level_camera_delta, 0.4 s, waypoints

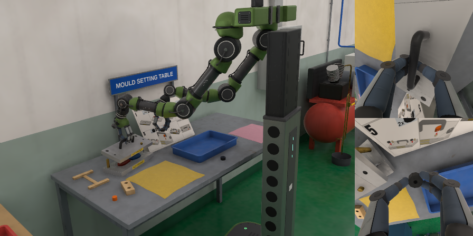R -129 675 1960, 0 100 0, 83 0 56, 21, tips 0 -18 145, 12 19 146, -12 21 146. L -320 687 1798, 22 96 -14, -84 26 48, 0, tips 0 4 143, 12 0 145, -12 -1 144. Base. Camera 833, -2 30 95, 100 5 0

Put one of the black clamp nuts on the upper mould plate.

R501499500500500500485t500511496i500492497m500491498 L500516500500500500500t500477486i500517490m500515491 B500500500
